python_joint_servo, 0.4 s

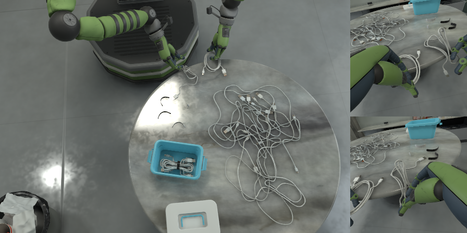R joints 4 96 31 120 10 -78 -10, 421 182 470, 11 61 -79, 98 -18 0, 16, tips 17 18 147, 15 65 144, 6 33 82. L joints 44 53 -5 137 -41 -50 -2, 389 318 467, 5 -38 -93, -99 -10 -1, 12, tips 16 -23 147, 14 -65 144, 6 -33 82. Torso joints 275. Camera 1185 122 1777, -36 1 -93, 9 100 -3
right.servo_j([0.076, 1.671, 0.537, 2.090, 0.171, -1.367, -0.173])
right.gripper.move(0.016)
right.move_thumb(0.017, 0.018, 0.147)
right.move_index(0.015, 0.065, 0.144)
right.move_middle(0.006, 0.033, 0.082)
left.servo_j([0.763, 0.929, -0.093, 2.386, -0.719, -0.872, -0.027])
left.gripper.move(0.012)
left.move_thumb(0.016, -0.023, 0.147)
left.move_index(0.014, -0.065, 0.144)
left.move_middle(0.006, -0.033, 0.082)
torso.move(0.275)

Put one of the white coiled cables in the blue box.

right.servo_j([0.077, 1.670, 0.538, 2.090, 0.172, -1.364, -0.173])
right.gripper.move(0.018)
right.move_thumb(0.015, 0.017, 0.147)
right.move_index(0.015, 0.066, 0.144)
right.move_middle(0.007, 0.034, 0.081)
left.servo_j([0.757, 0.933, -0.094, 2.380, -0.713, -0.859, -0.023])
left.gripper.move(0.010)
left.move_thumb(0.015, -0.019, 0.145)
left.move_index(0.015, -0.064, 0.144)
left.move_middle(0.006, -0.033, 0.083)
